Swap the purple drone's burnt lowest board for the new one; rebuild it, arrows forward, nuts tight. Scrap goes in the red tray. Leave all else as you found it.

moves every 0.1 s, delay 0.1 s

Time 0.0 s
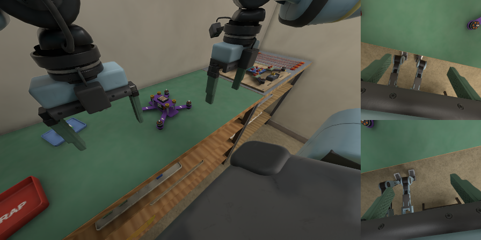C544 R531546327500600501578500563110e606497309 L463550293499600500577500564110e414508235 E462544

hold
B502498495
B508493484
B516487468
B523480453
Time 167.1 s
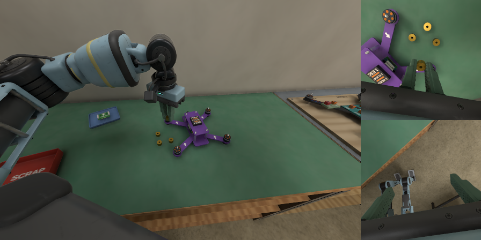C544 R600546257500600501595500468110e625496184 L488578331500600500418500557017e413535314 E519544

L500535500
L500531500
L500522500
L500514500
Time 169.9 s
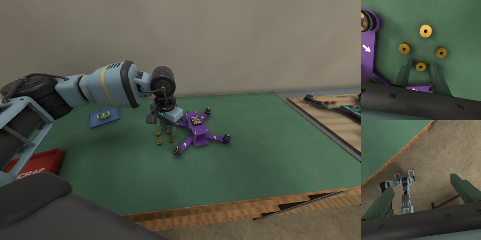C544 R600546257500600501595500468110e625496184 L487591331500600500418500558048e412541314 E519544

L500463500499502500500
L503468500499510500500
L506476500500519500500
L512486501501532500500
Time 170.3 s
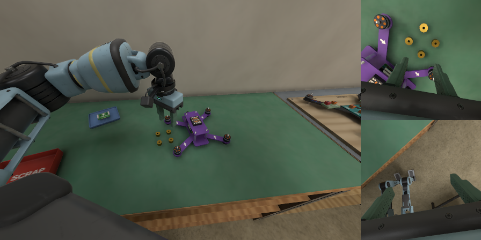C544 R600546257500600501595500468110e625496184 L488577331501600500425501566049e415535314 E519544

L517492501500542500500
L520497501500546500500e521496504
L520499501500547500500
L521499501500547500500
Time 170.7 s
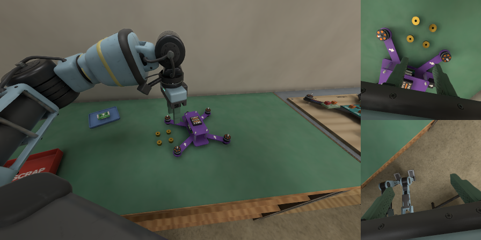C544 R600546257500600501595500468110e625496184 L496573332500600500476500597049e423534316 E519544

L521500501500547500500
L520501501500547499500
L520501502500547499500
L521501502501547499500
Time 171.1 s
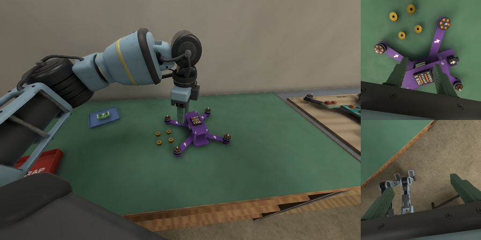C544 R600546257500600501595500468110e625496184 L504573332500600499545501589049e432535317 E519544

L521501501501547499500
L519503501500544500500
L515504501500538500500
L508503500500523500500
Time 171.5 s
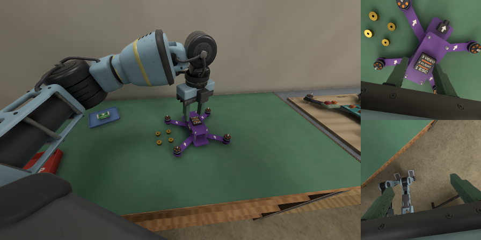C544 R600546257500600501595500468110e625496184 L513574333499600500591501542049e440536317 E519544

hold
L500500500
hold
L500501500
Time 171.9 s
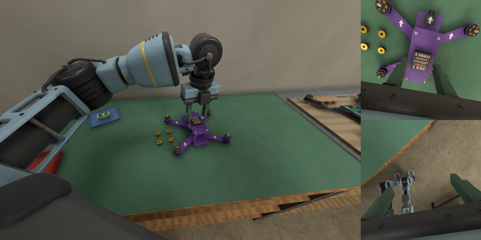C544 R600546257500600501595500468110e625496184 L514575333499600500595501530049e441536317 E519544

L500506500
L499512501e496501500
L499512501e496502500
L500508501
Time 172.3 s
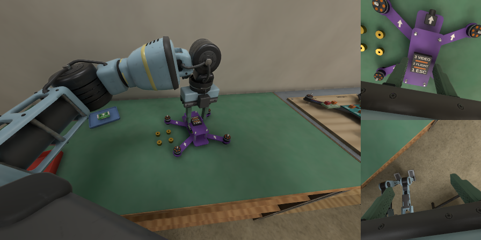C544 R600546257500600501595500468110e625496184 L514579333499600500595501530049e440537317 E519544

L500505500500500499500
hold
hold
hold
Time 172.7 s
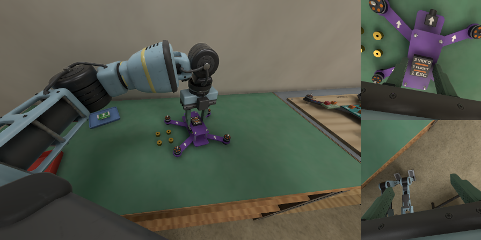C544 R600546257500600501595500468110e625496184 L514580333500600500595500530049e440538317 E519544

L500500500500501500483
hold
hold
hold
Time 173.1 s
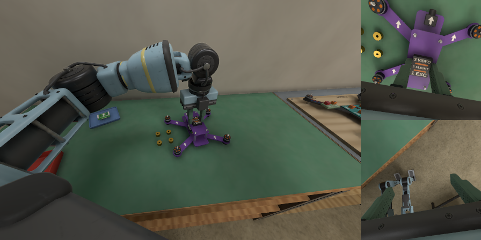C544 R600546257500600501595500468110e625496184 L514580333500600500596500529034e440538317 E519544

hold
L500500500500499500497
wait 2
L500495500
L500489500
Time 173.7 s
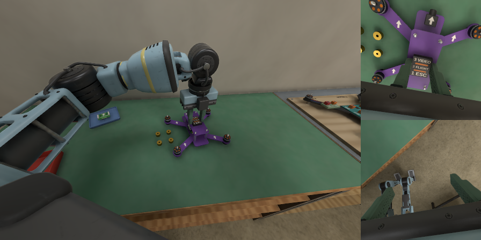C544 R600546257500600501595500468110e625496184 L514580333500600500595500530034e440538317 E519544

L497484502
L491483504
L478487510
L466493516
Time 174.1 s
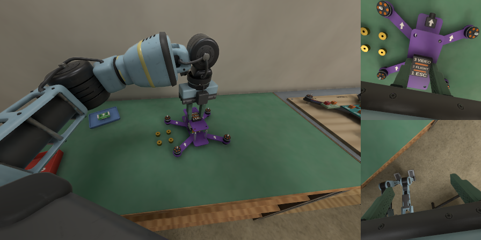C544 R600546257500600501595500468110e625496184 L511574334500600500595500530034e436535317 E519544

L458497520
L456499520
L456500520500500501500
L457500520
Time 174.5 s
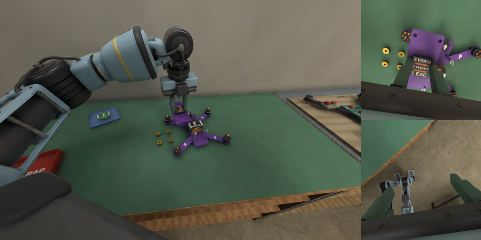C544 R600546257500600501595500468110e625496184 L493572342501600500595500530034e421536316 E519544

L456500521
L456501521
L457503520
L460509518
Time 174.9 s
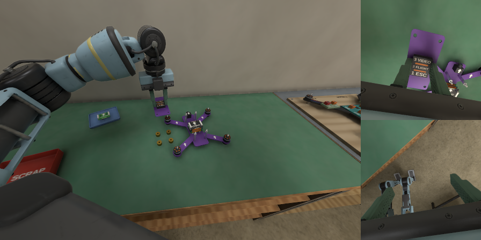C544 R600546257500600501595500468110e625496184 L474573351500600500595500530034e409537312 E519544

L474524512
L489537505e489513496
L498539502e493513497
L500531500
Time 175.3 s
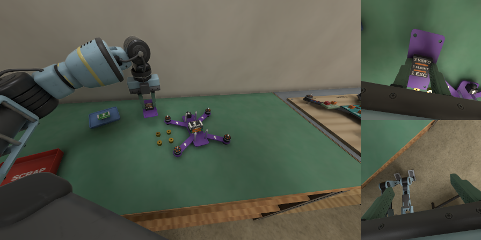C544 R600546257500600501595500468110e625496184 L464584355500600500595500530034e403542310 E519544

L501522499
L500514500
L500506500
L500502500
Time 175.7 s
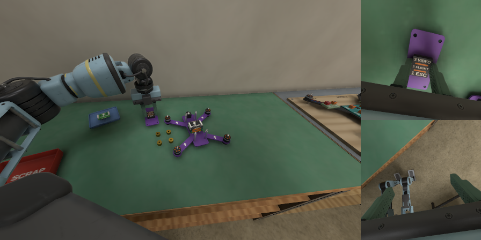C544 R600546257500600501595500468110e625496184 L464593355500600500595500530034e403545310 E519544

hold
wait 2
L500501500
L500503500
L500504500
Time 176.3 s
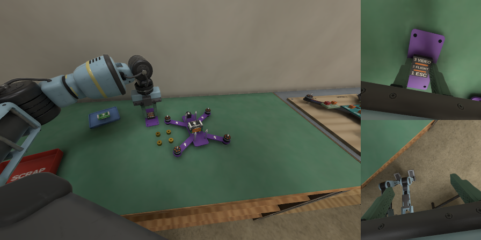C544 R600546257500600501595500468110e625496184 L464594355500600500595500530034e403546310 E519544

L500503500
L500500500
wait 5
L500500500500500500511
hold
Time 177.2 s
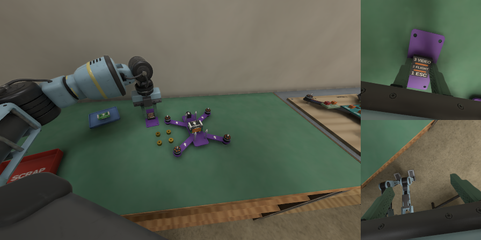C544 R600546257500600501595500468110e625496184 L464594355500600500595500530045e403546310 E519544

hold
hold
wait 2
L500488500500500500520
L500474500
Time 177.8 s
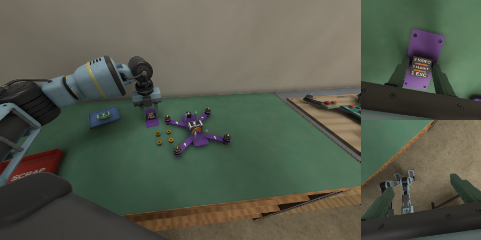C544 R600546257500600501595500468110e625496184 L464592355500600500595500530054e403545310 E519544

L501462500
L503458499
L516465493500501500500
L531478485
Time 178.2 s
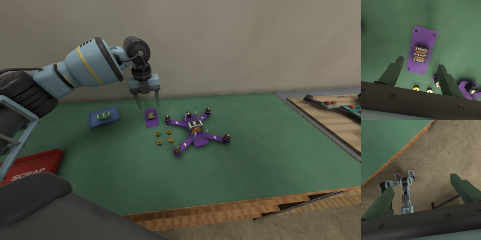C544 R600546257500600501595500468110e625496184 L467576354500600500596500530065e406539311 E519544

L540490481
L544496479
L545500479
L546500479e531496506
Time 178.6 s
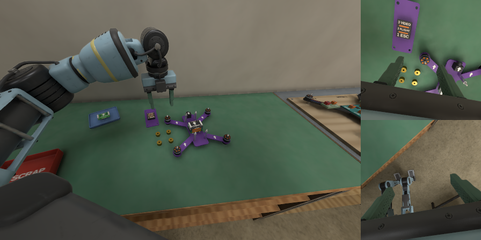C544 R600546257500600501595500468110e625496184 L486573346500600500596500529065e418537315 E519544

L546500479e534494505
L545500479
L542502480
L538504482
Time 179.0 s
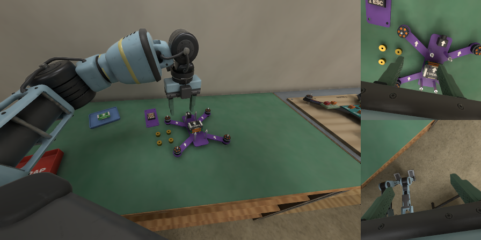C544 R600546257500600501595500468110e625496184 L505574337500600500596500529065e433536317 E519544

L528507487
L518509492
L508506497
L502502499
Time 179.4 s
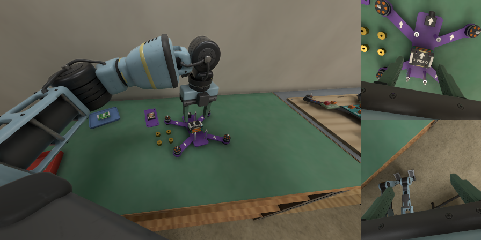C544 R600546257500600501595500468110e625496184 L514577333500600500596500529065e441537317 E519544

hold
hold
L500509500
L499518500
L499519500
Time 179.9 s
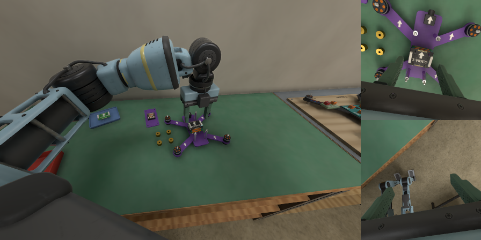C544 R600546257500600501595500468110e625496184 L514580333500600500596500529065e440539317 E519544

L500513500
L500507500
hold
hold
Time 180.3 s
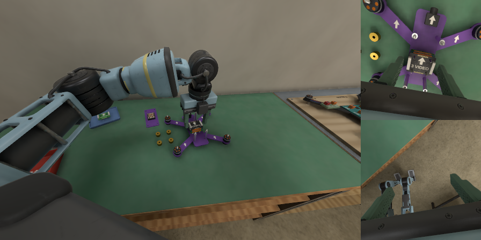C544 R600546257500600501595500468110e625496184 L514584333500600500596500529065e440541317 E519544

hold
L500500500500500500483
hold
hold
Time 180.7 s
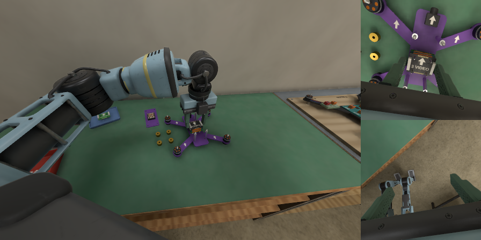C544 R600546257500600501595500468110e625496184 L514584333500600500596500529050e440541317 E519544

hold
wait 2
L500494500
L500488500
L500482500
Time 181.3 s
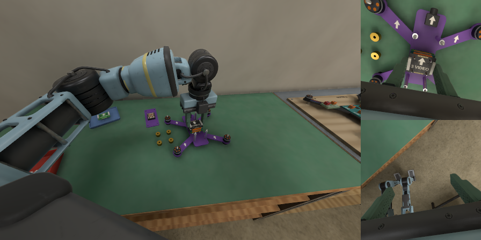C544 R600546257500600501595500468110e625496184 L514582333500600500596500529050e440540317 E519544

L499480503
L492481516
L483485530
L478491541
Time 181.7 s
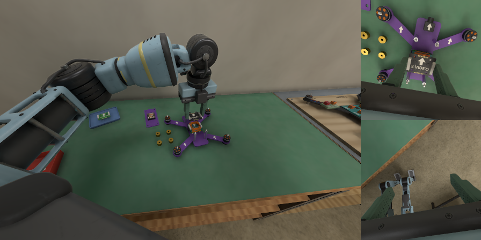C544 R600546257500600501595500468110e625496184 L510574340500600500596500529050e439536317 E519544

L476497545
L475502547
L476506545
L482519533
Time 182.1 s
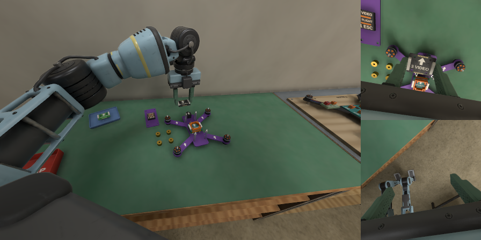C544 R600546257500600501595500468110e625496184 L499574359500600500596500529050e437535317 E519544

L489534520
L495540510
L499537503
L501527500
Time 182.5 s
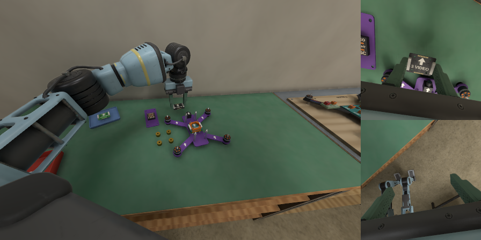C544 R600546257500600501595500468110e625496184 L496589365500600500596500529050e436543317 E519544

L501517499
L500509499
hold
hold
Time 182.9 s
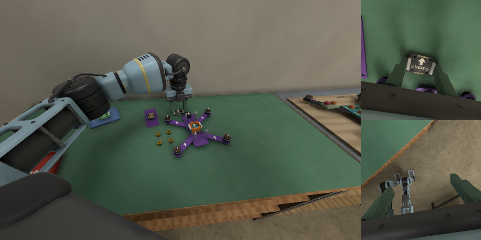C544 R600546257500600501595500468110e625496184 L496594364500600500596500529050e436545317 E519544

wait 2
L500502500
L500503501
L500504500
L501504500
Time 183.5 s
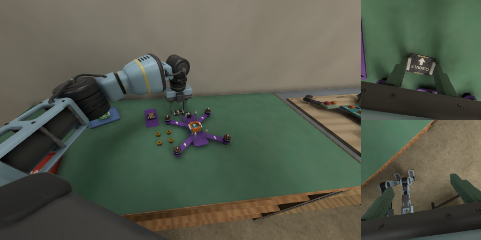C544 R600546257500600501595500468110e625496184 L496595365500600500596500529050e436546317 E519544

L500500500
hold
hold
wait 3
L500500500500500500511
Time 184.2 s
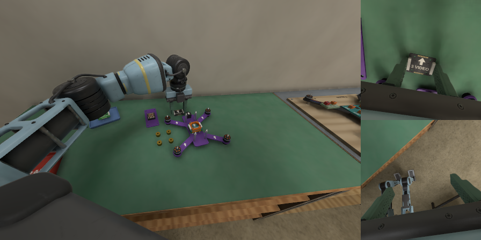C544 R600546257500600501595500468110e625496184 L496595365500600500596500529050e436545317 E519544

hold
hold
hold
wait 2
L500488500
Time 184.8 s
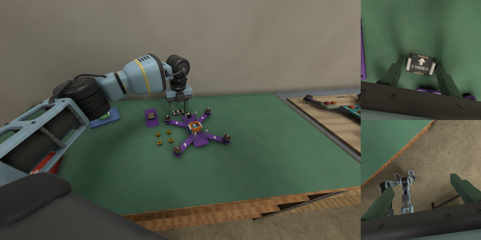C544 R600546257500600501595500468110e625496184 L496595365500600500596500529061e436545317 E519544

L500474500
L501462500
L502458498500497500500
L506464489500483500500
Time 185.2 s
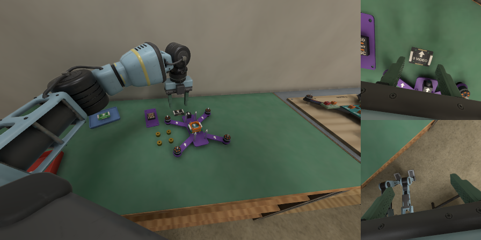C544 R600546257500600501595500468110e625496184 L497581364500600500595500531061e437538317 E519544

L511476479500468500500
L515488471499459500500
L517495468499456500500
L517500468500455500500e501489500
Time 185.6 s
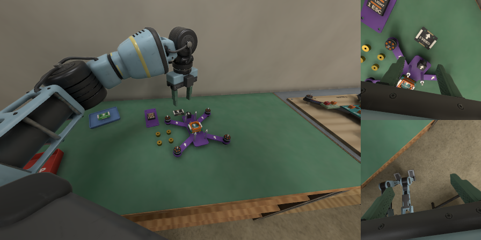C544 R600546257500600501595500468110e625496184 L503574353500600500565500576061e437536317 E519544

Re500500500 L518500467500455500500e500473497
L517500467499455500500e502472496
L517502467499455500500e505483497
L515506472499460500500
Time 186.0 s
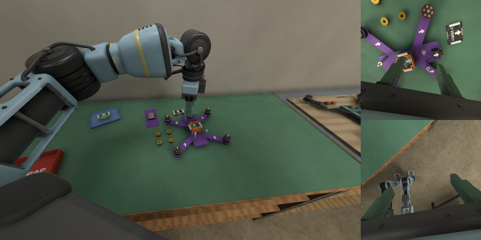C544 R600546257500600501595500468110e625497184 L511575339500600500503500600061e438527316 E519544

L511508480499468500500
L506508488500479500500
L503504495500490500500
hold
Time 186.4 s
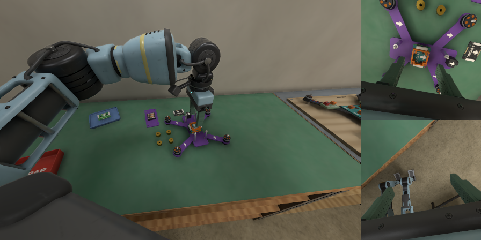C544 R600547257500600501595500468110e625497184 L514577333500600500470500596061e439527316 E519544

hold
hold
L500508500500501500491
L500516500
L499519500500500500500
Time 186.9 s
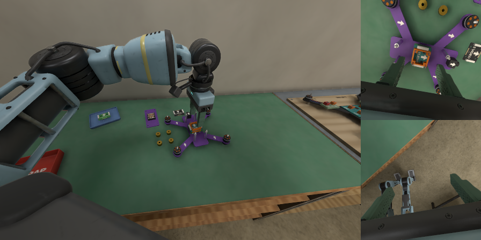C544 R600547257500600501595500468110e625497184 L514580333500600500471500596052e439529316 E519544

L499516500
L500513499
L500509500
L500505500
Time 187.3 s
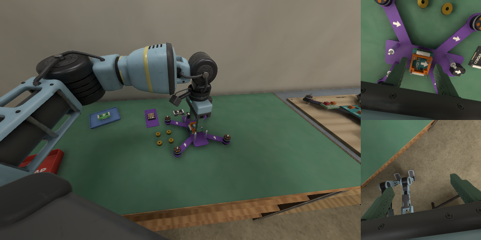C544 R600547257500600501595500468110e625497184 L514586333500600500471500596052e439532317 E519544

hold
hold
hold
L500500500500500500483
hold
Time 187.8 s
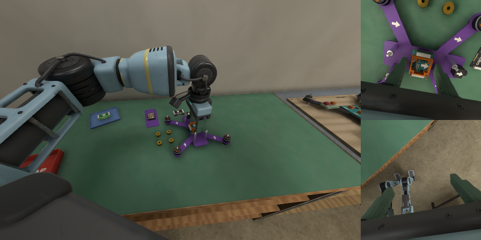C544 R600547257500600501595500468110e625497184 L514587333500600500471500596051e439532317 E519544

hold
hold
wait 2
L500494500
L500489500
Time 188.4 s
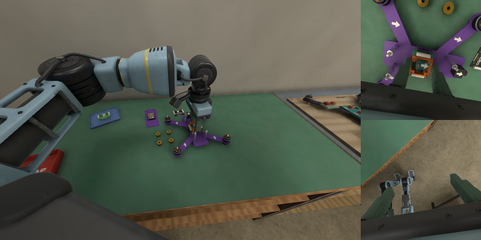C544 R600547257500600501595500468110e625497184 L514587333500600500471500596037e439532317 E519544

L500487500
L500486500
L500481500
L497478497
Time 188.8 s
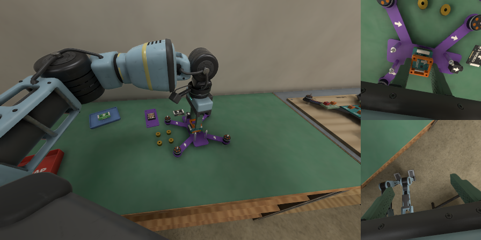C544 R600547257500600501595500468110e625497184 L514581333500600500471500596037e439529316 E519544

L486482486
L473488475
L465494468e464494497
L464498466e462495495
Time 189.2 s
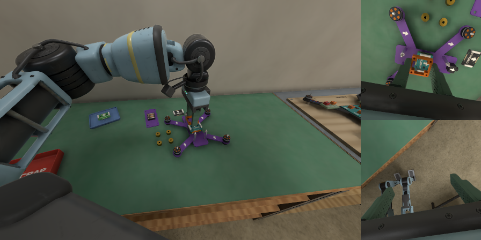C544 R600547257500600501595500468110e625497184 L506574326500600500471500596037e428525315 E519544

L464500465e463498494
L464500465e464498492
L464502465
L465507466
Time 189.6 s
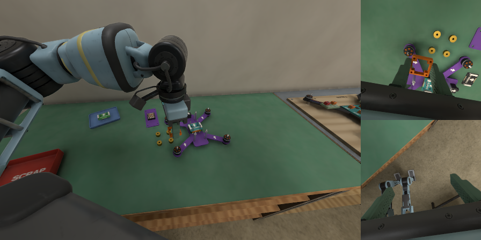C544 R600546257500600501595500468110e625496184 L491573310501600501471500596037e412524312 E519544

L476521477
L488536488
L496540496
L499534499e500515503
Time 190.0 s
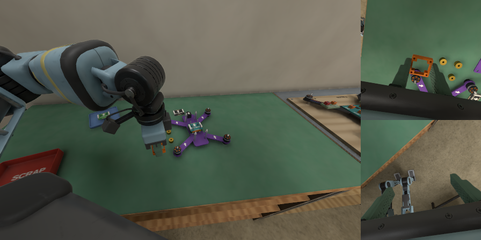C544 R600546257500600501595500468110e625496184 L483584301500600500471500596037e406531311 E519544

L500525500e501508501
L500516499e501507501
L500508500e500504501
Re500504500 L500502500e500501500
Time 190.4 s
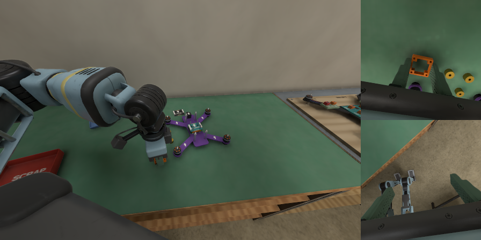C544 R600546257500600501595500468110e625497184 L482594301500600500471500596037e406534311 E519544

hold
hold
hold
L500502500
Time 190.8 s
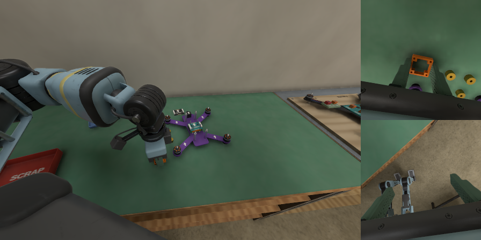C544 R600545257500600501595500468110e625496184 L482593301500600500471500596037e406533311 E519544

L500503500
L500504500
L500504500
L500503500
